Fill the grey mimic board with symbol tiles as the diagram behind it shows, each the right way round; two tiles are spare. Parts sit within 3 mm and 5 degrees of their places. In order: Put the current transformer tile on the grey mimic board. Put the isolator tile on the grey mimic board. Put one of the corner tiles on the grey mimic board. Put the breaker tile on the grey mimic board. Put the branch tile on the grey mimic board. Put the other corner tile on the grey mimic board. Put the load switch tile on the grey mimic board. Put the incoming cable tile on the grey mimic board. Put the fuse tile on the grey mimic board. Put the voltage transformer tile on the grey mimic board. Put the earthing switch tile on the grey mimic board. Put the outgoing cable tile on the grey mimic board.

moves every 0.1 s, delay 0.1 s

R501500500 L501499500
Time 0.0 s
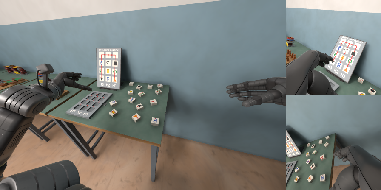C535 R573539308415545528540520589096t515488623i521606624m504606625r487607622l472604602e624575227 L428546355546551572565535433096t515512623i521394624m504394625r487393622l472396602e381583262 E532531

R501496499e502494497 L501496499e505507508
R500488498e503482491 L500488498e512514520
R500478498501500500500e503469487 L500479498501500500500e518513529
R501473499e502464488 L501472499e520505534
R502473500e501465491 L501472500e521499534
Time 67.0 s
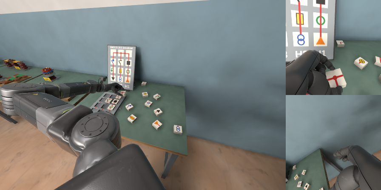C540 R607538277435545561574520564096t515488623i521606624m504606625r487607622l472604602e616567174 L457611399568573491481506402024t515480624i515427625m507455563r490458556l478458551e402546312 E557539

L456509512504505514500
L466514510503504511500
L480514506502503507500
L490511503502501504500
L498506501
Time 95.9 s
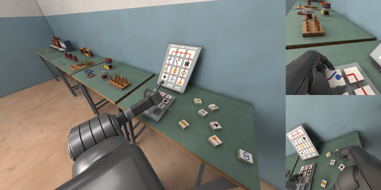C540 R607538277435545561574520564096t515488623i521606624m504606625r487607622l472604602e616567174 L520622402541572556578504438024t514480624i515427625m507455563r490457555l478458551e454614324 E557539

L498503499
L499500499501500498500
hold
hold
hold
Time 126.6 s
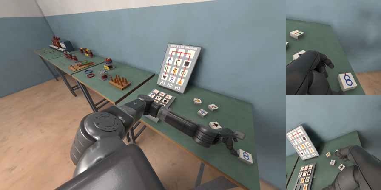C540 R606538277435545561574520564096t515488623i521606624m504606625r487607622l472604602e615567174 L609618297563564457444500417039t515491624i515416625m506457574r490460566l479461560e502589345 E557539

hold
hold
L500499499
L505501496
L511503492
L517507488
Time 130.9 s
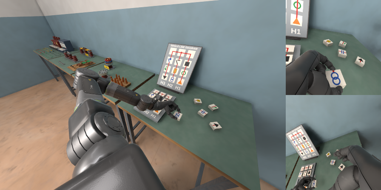C540 R607538277435545561574520564096t515488623i521606624m504606625r487607622l472604602e616567174 L548612344566560455440505420024t515480624i516427626m506455562r490458556l478458551e432548346 E557539

L481499514
L483499512501500501500
L483499512
L477499516502500501500
L467499524503501502500e475504478
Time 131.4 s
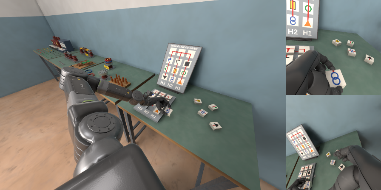C540 R607538277435545561574520564096t515488623i521606624m504606625r487607622l472604602e616567174 L538612351564562456440505420024t515480624i516427626m506455562r490458556l478458551e423549340 E557539

L457501530504501504500
L454504532504501504500e479496479
L459508530504500504500e486498485
L468512524503500503500e493503492
L478514516503500502500t503481496i501519495r500499500
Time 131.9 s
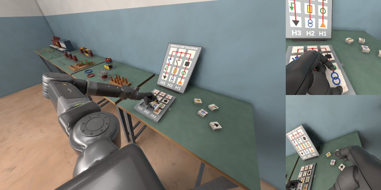C540 R607538277435545561574520564096t515488623i521606624m504606625r487607622l472604602e616567174 L519614365561568459439507421024t515480624i516427626m506455562r490458556l478458551e415549332 E557539

L489513508
L496509503501500501500
L500504500
hold
L501499499
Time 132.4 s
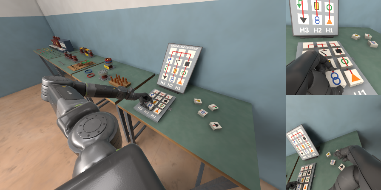C540 R607538277435545561574520564096t515488623i521606624m504606625r487607622l472604602e616567174 L512620369559570461439508421024t516480624i514427625m506455562r490457556l478458551e414551330 E557539

hold
hold
Lt500481496
L502499499
hold
L502499499
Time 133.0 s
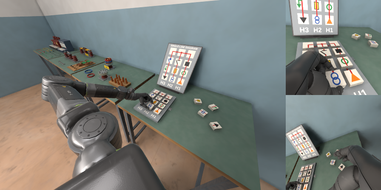C540 R607538277435545561574520564096t515488623i521606624m504606625r487607622l472604602e616567174 L513620369559571461439508421024t516480624i514427625m506455562r490457556l478458551e414551331 E557539

hold
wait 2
L501501499501502499500
L502504499503503499500t499481496
L502504499
L501503497501501500500
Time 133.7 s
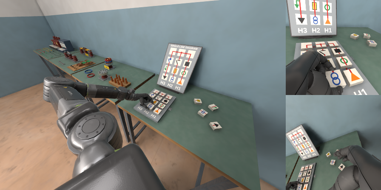C540 R607538277435545561574520564096t515488623i521606624m504606625r487607622l472604602e616567174 L513621369559571461437510423024t514480624i514427625m506455562r490457556l478458551e414553331 E557539

L500502497497500499500
L500503498494500499500
L500505500492500499500
L500506502492501499500
L500504501494501499500
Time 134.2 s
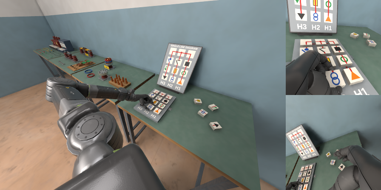C540 R607538277435545561574520564096t515488623i521606624m504606625r487607622l472604602e616567174 L513623369560567456437505422024t514480624i514426625m506455562r490457556l478458551e415554332 E557539

hold
hold
hold
L501499499t500491498i502510498
L500498499t500501500i500501500
Li500499500
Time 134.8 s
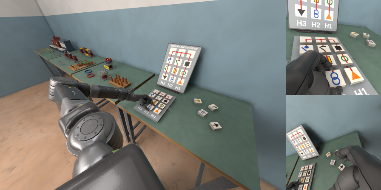C540 R607538277435545561574520564096t515488623i521606624m504606625r487607622l472604602e616567174 L513623369560565453437502423025t514481624i514426625m506455562r490457556l478458551e416554333 E557539

L500496498t500501500i500499500
L501492499t500502500i500499500
L502488499t500503500i500498500
L506482499500498500500
L513478499500496500500m500501505r500500503l500501501
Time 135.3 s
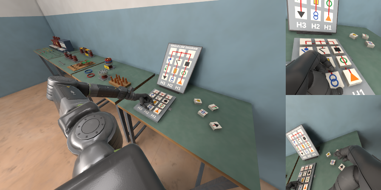C540 R607538277435545561574520564096t515488623i521606624m504606625r487607622l472604602e616567174 L514619369560565453437502422030t514484624i514423625m506455562r490457556l478458551e416552332 E557539

L526479498500493500500t501500500i501500500m500501506r500502506l501502505
L537484497500491500500m500500506r500501504l500501504
L542491497500489500500m500500506r500502505l500501503
L542496498500489500500m500501505r500501504l501502503
L541498497500489500500m500501504r500502503l501502503
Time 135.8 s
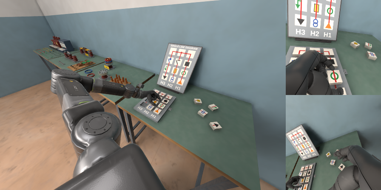C540 R607538277435545561574520564096t515488623i521606624m504606625r487607622l472604602e616567174 L530613369567565463450502414030t515484624i515423625m506456572r490459563l478461556e423547339 E557539

L543498496500489500500r500500502e530503523
L545499495500488501500m500500501r500500502l500500501
L549500495500487502500l500499501
L552500496500486503500
L557498496501485504500l500499501
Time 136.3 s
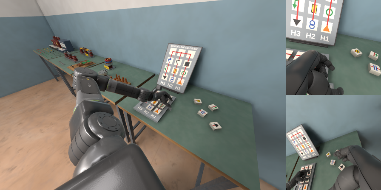C540 R607539277435545561574520564096t515488623i521606624m504606625r487607622l472604602e616567174 L553613368572566477468501405029t515484624i515423625m506457574r490460566l479461559e438555350 E557539

L559498495501484506500
L559498496501484508500
L560498496501483509500
L560498496501483510500
L559497496501484511500
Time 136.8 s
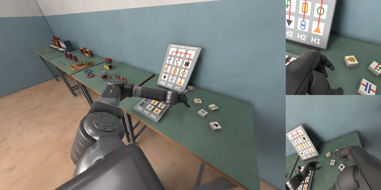C540 R607539277435545561574520564096t515488623i521606624m504606625r487607622l472604602e616567174 L583613367566575496495500400029t515484624i515423625m506457574r490460566l478461559e472574356 E557539

L560497496500484512500
L560498496500484513500
L557499495499485513500e587496472
L552500496498486512500e580489467
L541500498499488509500
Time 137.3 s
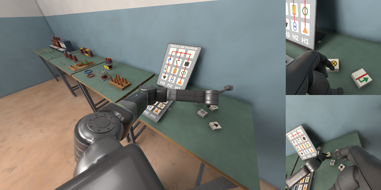C540 R606539277435545561574520564096t515488623i521606624m504606625r487607622l472604602e615567174 L611614366547588509520499402029t515484624i515423625m506457574r490460566l478461559e514575345 E557539

L528501499499492506500
L515500500500495503500
L505499501500498501500
hold
hold
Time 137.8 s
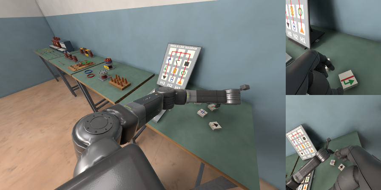C540 R606539277435545561574520564096t515488623i521606624m504606625r487607622l472604602e615567174 L619614365541591512528500404029t515484624i515423625m506457574r490460566l478461559e527573337 E557539

hold
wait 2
L498499500
L497499500
L497499500
hold
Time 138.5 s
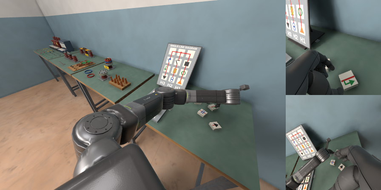C540 R606539277435545561574520564096t515488623i521606624m504606625r487607622l472604602e615567174 L618614366541591512528500404029t515484624i515423625m506457574r490460566l478461559e526573337 E557539

hold
L503502501t500502500i500498500
L508505503t500507500i500493500
L514510504
L517515505
